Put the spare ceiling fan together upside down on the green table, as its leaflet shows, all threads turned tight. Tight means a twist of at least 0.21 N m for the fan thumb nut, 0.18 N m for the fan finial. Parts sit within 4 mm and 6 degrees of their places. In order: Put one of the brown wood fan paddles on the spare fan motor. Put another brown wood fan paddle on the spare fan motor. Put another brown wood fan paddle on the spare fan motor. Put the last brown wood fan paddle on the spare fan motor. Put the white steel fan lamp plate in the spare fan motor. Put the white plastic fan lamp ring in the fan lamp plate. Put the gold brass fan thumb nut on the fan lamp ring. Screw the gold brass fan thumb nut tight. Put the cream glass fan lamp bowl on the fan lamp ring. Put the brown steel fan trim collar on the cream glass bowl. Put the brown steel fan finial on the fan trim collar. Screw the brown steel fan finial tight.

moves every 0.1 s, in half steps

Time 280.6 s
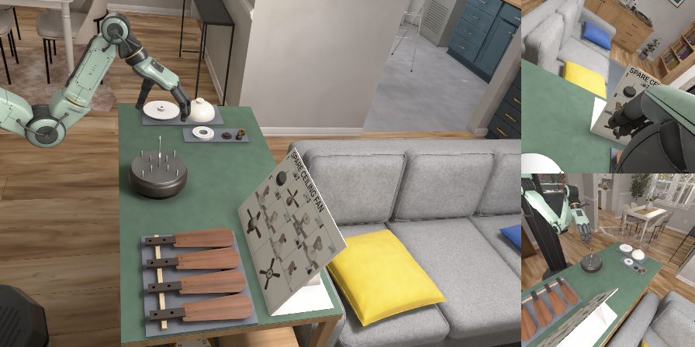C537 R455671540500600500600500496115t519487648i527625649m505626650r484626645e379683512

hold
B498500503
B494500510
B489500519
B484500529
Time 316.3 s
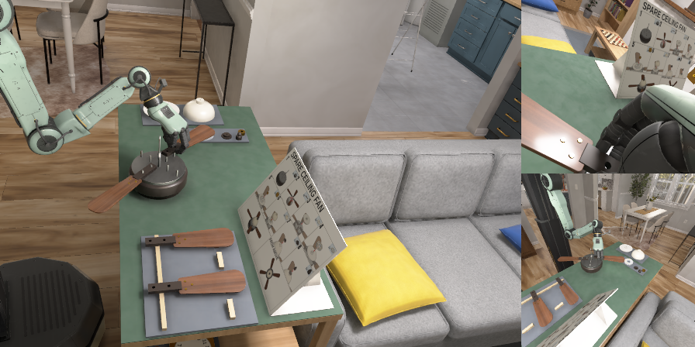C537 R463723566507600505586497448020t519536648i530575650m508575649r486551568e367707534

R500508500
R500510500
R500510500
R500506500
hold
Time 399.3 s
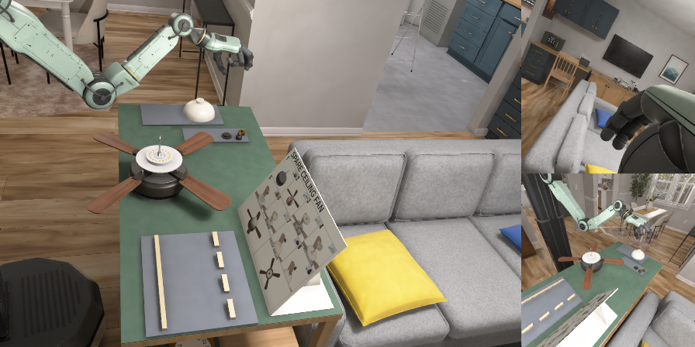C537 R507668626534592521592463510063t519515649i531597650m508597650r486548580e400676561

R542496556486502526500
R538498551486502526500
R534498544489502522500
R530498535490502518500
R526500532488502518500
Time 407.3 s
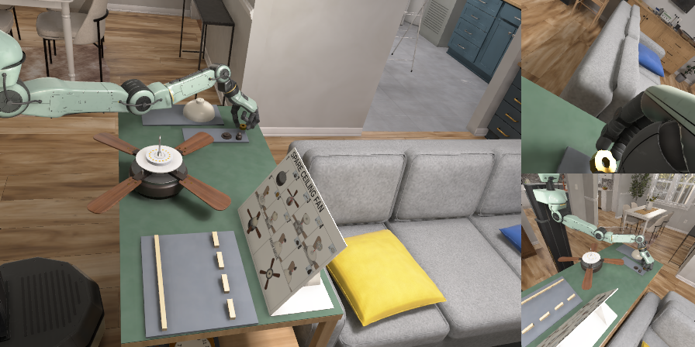C537 R522740647500600500599500510023t520537648i531579650m508579649r486552567e426691585

R500498500
R500494500
R500488500e500490500
R500478500e500480500
R500470500e500472500
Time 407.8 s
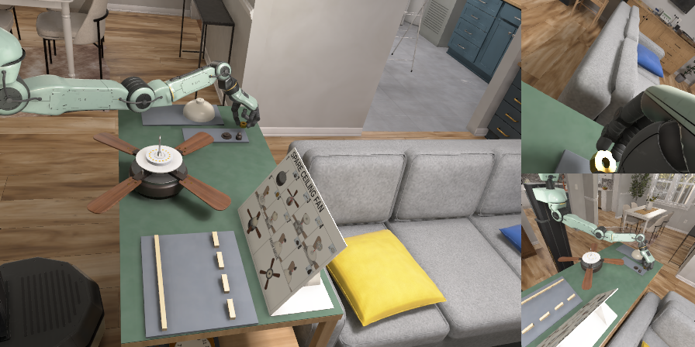C537 R522737647500600500599500510023t520537648i530579649m507579649r486552567e426689585

R500464498e500468500
R500458498e500466500
R500460500e500466500
R500466500e500468500
R500470500e500470500
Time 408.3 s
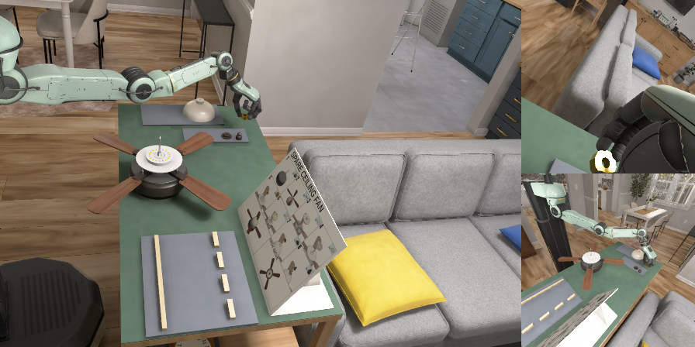C537 R522727647500600500599500510023t520537648i530579649m507579649r486552567e426680585

R500472500t501515495i499492498e498472500
R500472500e498470500
R500468500e498468500
R500466500e498468498
R500468500e498468498
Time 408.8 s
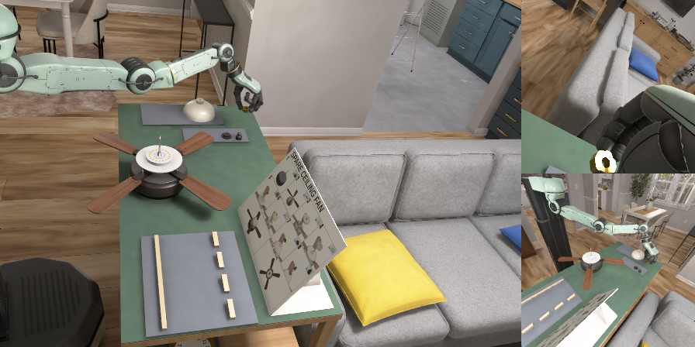C537 R522718647500600500599500510023t520537647i530579650m507579649r486552567e426671585

R500468500e498468500
R498470500e498470500
R498464500e500466500
R500460500e500462500
R500462500e500464500
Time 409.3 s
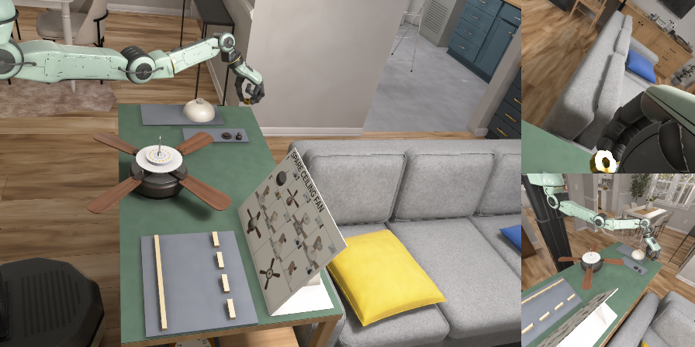C537 R522708647500600500599500510023t520537647i530579650m507579649r486552567e426662585

R500464500e500466500
R500470500t500515496m500492497e500470500
R500472500e500470500
R500472500e498468498
R500466500e500466500
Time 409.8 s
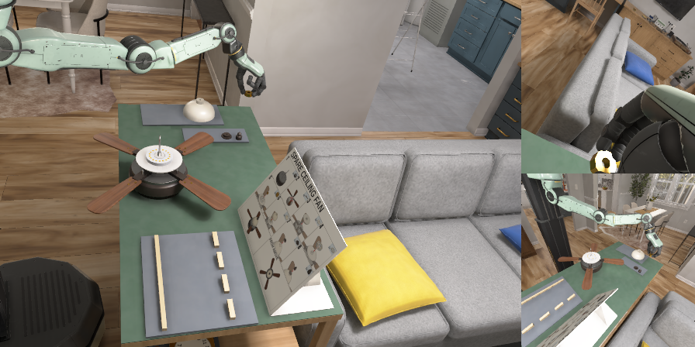C537 R522701647500600500599500510023t519537648i530578650m508579649r486552567e426653585

R500466498e500468500
R500468500e498470498
R500468500e498470500
R500466500e498468498
R500468500e498468498
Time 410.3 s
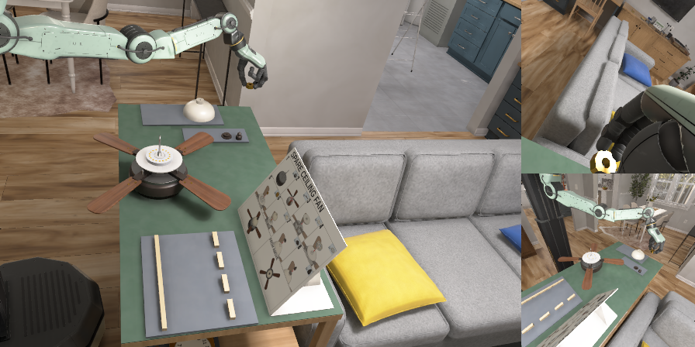C537 R522691647500600500599500510023t519537648i530578650m508579649r486552567e426644585

R500466500e498468498
R498468500e498470500
R500464500e498466498
R500466500e500466500
R500468500e498468498
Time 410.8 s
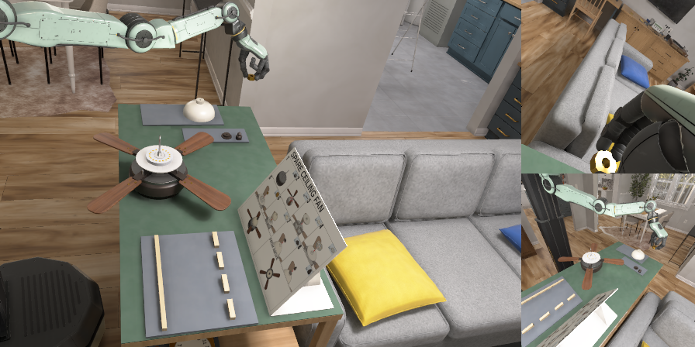C537 R522682647500600500599500510023t519537648i530578650m508579649r486552567e426635585

R500468500e498466498
R500466500e500466500
R500468500e498468498
R500468500e498468498
R500466500e498468498
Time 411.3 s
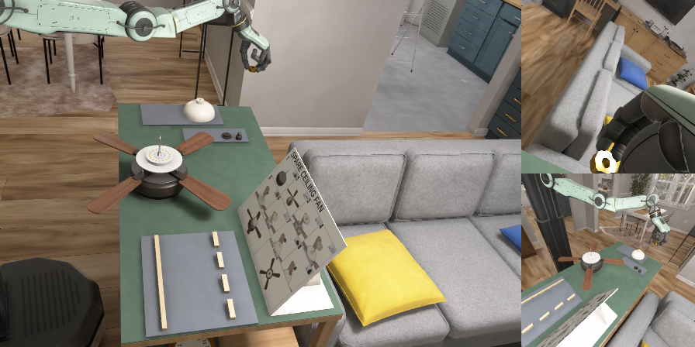C537 R522673647500600500599500510023t519537648i530578650m508579649r486552567e426626585

R498468498e498470500
R498468500e498466500
R500470500e500464500
R500474500e500470500
R500484500e500482498
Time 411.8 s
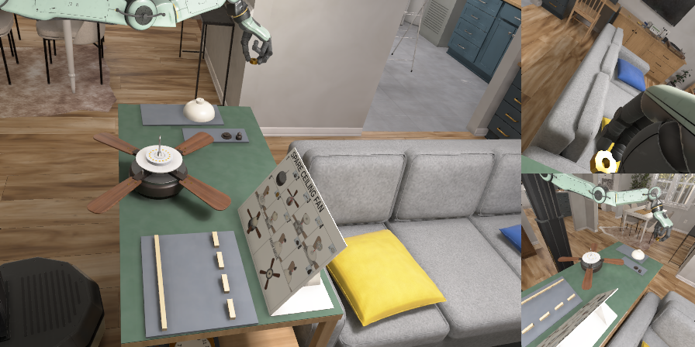C537 R522665647500600500599500510023t519537648i530578650m508579649r486552567e426617585

R500492500t502515496e498490500
hold
hold
hold
hold
R495498493503498496500
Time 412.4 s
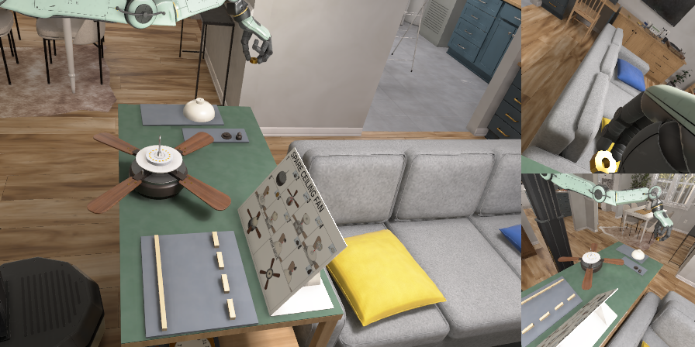C537 R522665647500600500599500510023t520537648i530578650m508579649r486552567e426616585

R489498483503494495500
R486502479504494493500
R486500481504496493500
R486502481503496495500
R486500481506494493500
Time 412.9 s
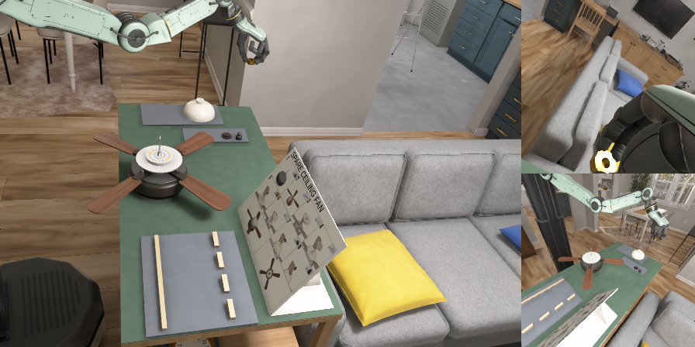C537 R519665643506600503599494514023t520537648i530578650m508579649r486552567e421635580

R481500474506492491500
R474500466506492489500
R471500461507490487500
R470500459507488485500
R465502454506488483500
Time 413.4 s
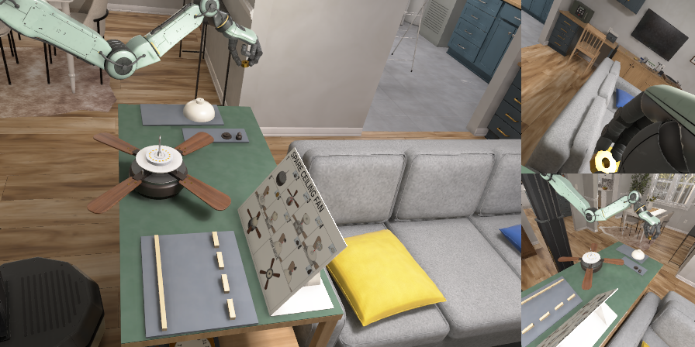C537 R512665634518598511595480523023t520537648i530578650m508579649r486552567e413655570

R462502449506486481500
R457502442506484479500
R451500433504482478500
R446502425500482480500
R443502421495480485500
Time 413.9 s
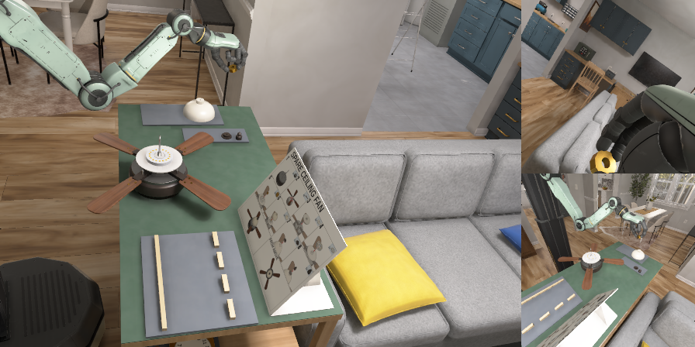C537 R500665617535591520585460535023t520537648i530578650m508579649r486552567e398676554

R441504418492478490500
R442508416489478494500
R442514416487478495500
R441518418486478497500
R441524418486478497500
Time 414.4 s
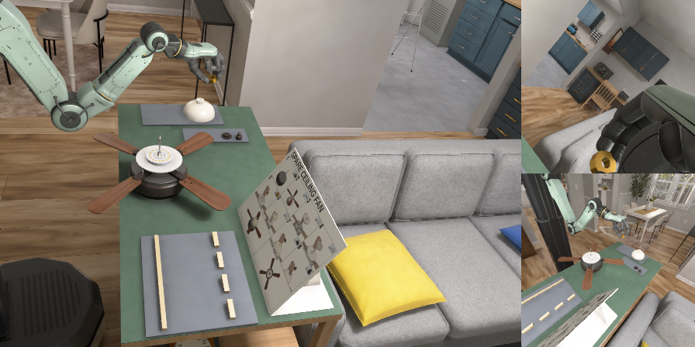C537 R484667594539590518572458555023t520537648i530578650m508579649r486552567e384686538

R443530419486478497500
R445536421486478499500
R446540423485480503500
R450544426482480508500
R453546431480478516500
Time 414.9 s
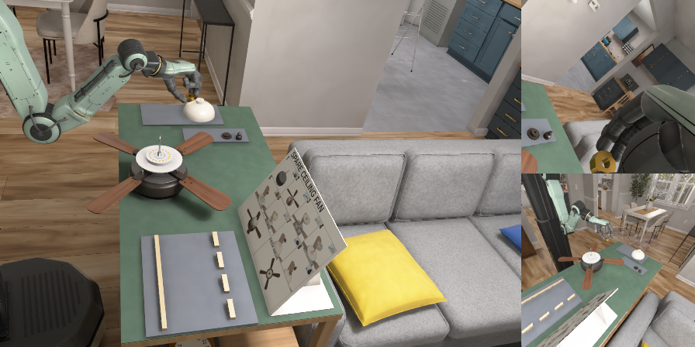C537 R470676574537592514560464572023t520537648i530578650m508579649r486552567e371691527

R459546434481478523500
R462546437482480527500
R463544441484480529500
R465544444487480532500
R470542449488482530500m500491497
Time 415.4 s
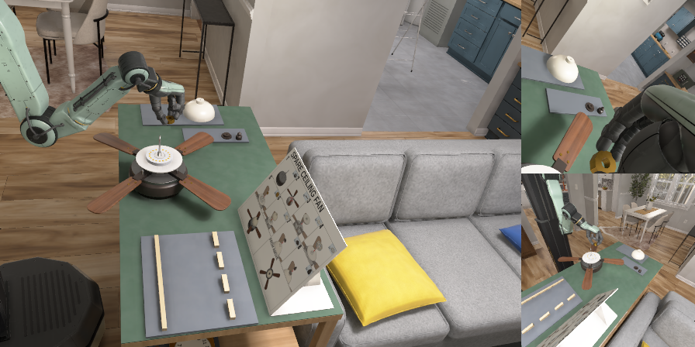C537 R456690555513599504547490588023t520537648i530578650m508579649r486552567e373691523

R480540461491486523500
R487532475494492517500
R492516488
R498504498
hold
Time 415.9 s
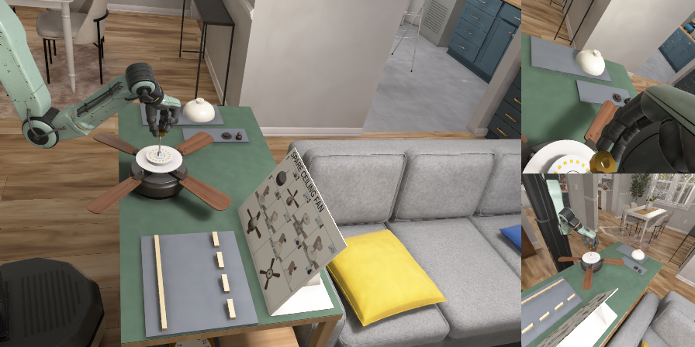C537 R452697549500600500541500591023t520537648i530578649m508578649r486552567e375690521

hold
R500502500
R500510500498498502500
R498524500
R498538500500500500500
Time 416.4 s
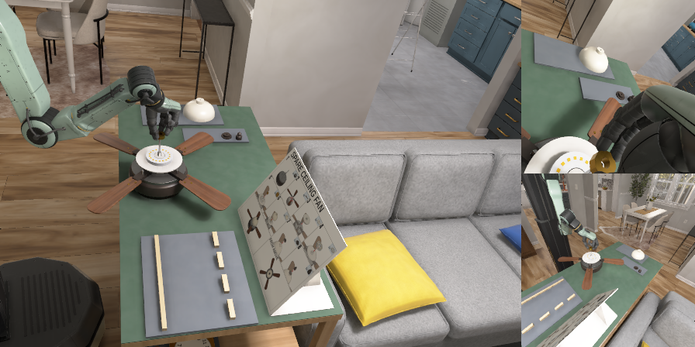C537 R452700549499600499541501591023t520537648i530578649m508578649r486552567e374690522

R500552500
R500558500
R500550500
R500538500
R498520500
